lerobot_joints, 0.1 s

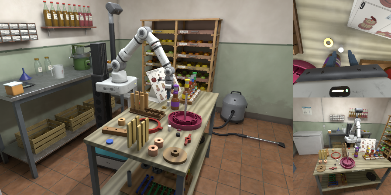R joints 10 39 108 0 33 -13, 568 -91 81, 0 0 -100, -5 100 0, 36. Torso joints 518. Base. Camera 902 -1566 647, -32 88 -35, 94 34 0
{"j1.pos": 10.2, "j2.pos": 39.4, "j3.pos": 107.6, "j4.pos": 0.3, "j5.pos": 33.1, "j6.pos": -13.3, "grip.pos": 33, "t1.pos": 518.4, "forward.pos": 0.0, "left.pos": 0.0, "turn_left.pos": 0.0}

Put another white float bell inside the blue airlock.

{"j1.pos": 10.6, "j2.pos": 39.9, "j3.pos": 107.3, "j4.pos": 0.6, "j5.pos": 33.0, "j6.pos": -14.1, "grip.pos": 33, "t1.pos": 518.4, "forward.pos": 0.0, "left.pos": 0.0, "turn_left.pos": 0.0}
